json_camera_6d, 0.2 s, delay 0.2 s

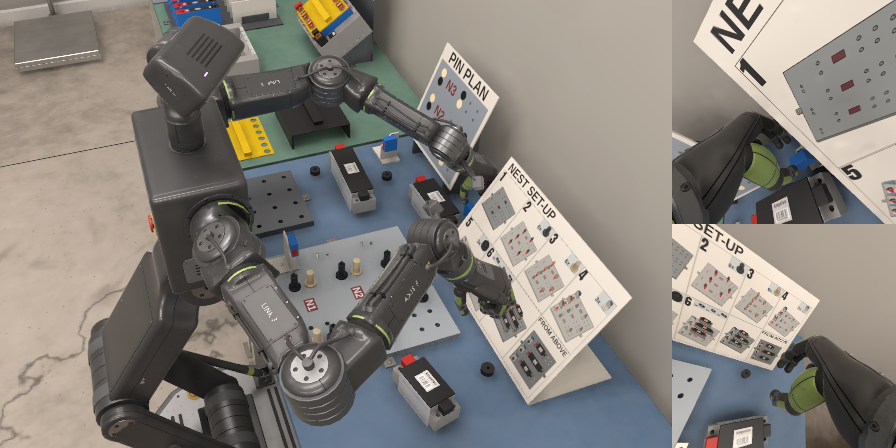R 253 150 1236, -1 72 69, 100 -4 5, 34, tips 15 22 124, 24 71 125, 7 71 125, -10 40 66, -21 39 60. L 326 -65 1640, -5 63 78, -91 29 -30, 34, tips 15 -23 124, 24 -72 125, 6 -72 125, -10 -41 66, -21 -39 60. Base. Camera 1174, 0 -73 -69
{"right": {"position": [0.253, 0.150, 1.236], "rotation": [-0.066, -0.694, 0.717, 0.998, -0.041, 0.052], "gripper": 0.034, "thumb": [0.015, 0.022, 0.124], "index": [0.024, 0.071, 0.125], "middle": [0.007, 0.071, 0.125], "ring": [-0.010, 0.040, 0.066], "little": [-0.021, 0.039, 0.060]}, "left": {"position": [0.326, -0.065, 1.640], "rotation": [0.408, 0.723, -0.558, -0.911, 0.287, -0.295], "gripper": 0.034, "thumb": [0.015, -0.023, 0.124], "index": [0.024, -0.072, 0.125], "middle": [0.006, -0.072, 0.125], "ring": [-0.010, -0.041, 0.066], "little": [-0.021, -0.039, 0.060]}, "base": [0.000, 0.000, 0.000]}

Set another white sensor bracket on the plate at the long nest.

{"right": {"position": [0.253, 0.150, 1.236], "rotation": [-0.066, -0.693, 0.718, 0.998, -0.042, 0.051], "gripper": 0.035, "thumb": [0.015, 0.022, 0.124], "index": [0.024, 0.071, 0.125], "middle": [0.007, 0.072, 0.125], "ring": [-0.010, 0.040, 0.066], "little": [-0.021, 0.039, 0.059]}, "left": {"position": [0.327, -0.037, 1.667], "rotation": [0.410, 0.722, -0.557, -0.910, 0.288, -0.297], "gripper": 0.034, "thumb": [0.015, -0.023, 0.124], "index": [0.024, -0.072, 0.125], "middle": [0.006, -0.071, 0.125], "ring": [-0.010, -0.041, 0.066], "little": [-0.021, -0.039, 0.060]}, "base": [0.000, 0.000, 0.000]}
